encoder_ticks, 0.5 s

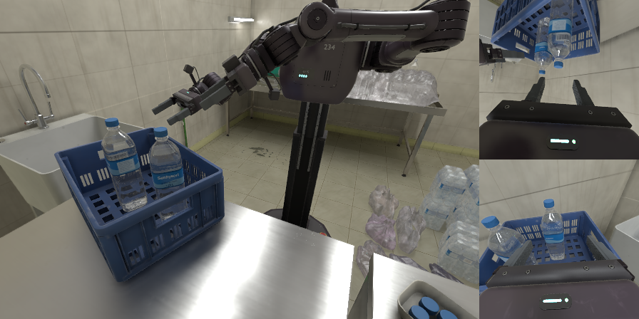R joints -14 46 0 132 28 -64 -149, 525 -400 279, 83 -44 -34, -46 -89 0, 110. L joints 107 13 -98 82 -33 2 -71, 610 -188 376, 43 -71 -56, 86 51 0, 56. Torso joints 820. Camera 1083 103 533, -80 -34 -50, -40 92 1
1887,2568,2053,3553,2370,1325,350,110,3269,2192,933,2976,1672,2074,1240,56,820

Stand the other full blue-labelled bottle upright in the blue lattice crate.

1889,2576,2043,3554,2383,1322,349,110,3269,2192,933,2976,1672,2074,1240,56,820
